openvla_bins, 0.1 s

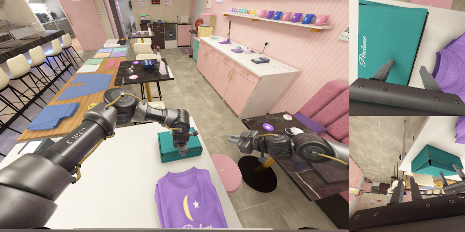R 307 122 626, -40 3 92, -72 61 -33, 18. L 43 195 703, 7 55 83, 20 81 -55, 71. Base. Head 0 45. Camera 756, 0 -71 -71

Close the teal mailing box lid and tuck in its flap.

128 128 128 128 128 128 42 128 131 130 124 129 128 165 128 128 128 128 128
